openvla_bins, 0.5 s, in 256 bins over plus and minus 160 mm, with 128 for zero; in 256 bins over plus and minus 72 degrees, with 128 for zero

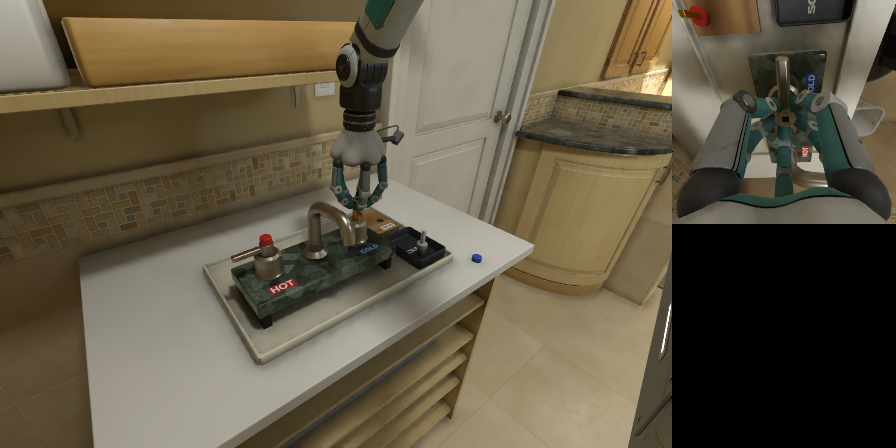R 41 -48 686, -1 86 50, -37 46 -81, 19, tips 0 -19 146, 20 -6 146, 11 14 147, -9 13 145, -14 -5 146. Base. Camera 469, 0 -86 -51

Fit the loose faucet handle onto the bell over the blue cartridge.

126 129 130 129 129 128 6 128 128 128 128 128 128 127 128 127 128 128 129 128 128 128 128 128 128
